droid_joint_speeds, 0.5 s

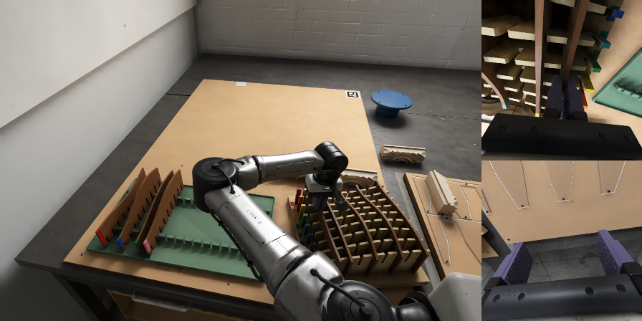R joints 82 76 -69 128 97 -102 52, 379 -360 220, 0 0 -100, 0 -100 0, 94. L joints 86 51 -94 112 -94 85 -105, 482 238 106, 0 0 -100, -25 97 0, 6. Torso joints 242. Camera -130 357 756, 75 16 -64, 20 -98 -1

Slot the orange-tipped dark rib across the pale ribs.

[0.00, 0.00, 0.00, 0.00, 0.00, 0.00, 0.00, 0.00, -0.02, 0.00, -0.01, 0.00, -0.02, -0.02, 0.00, 0.78, 0.000]
